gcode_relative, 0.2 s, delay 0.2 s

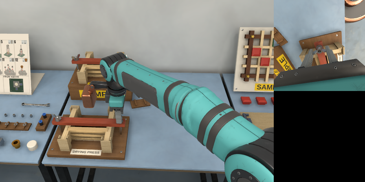R 499 240 123, 0 0 -100, -99 14 0, 41. Camera -200 213 802, 78 -5 -63, -8 -100 -2

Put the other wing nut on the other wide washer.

G91 G1 X0.0 Y-0.3 Z-0.5 A0.0 B0.0 C0.0 S33.0
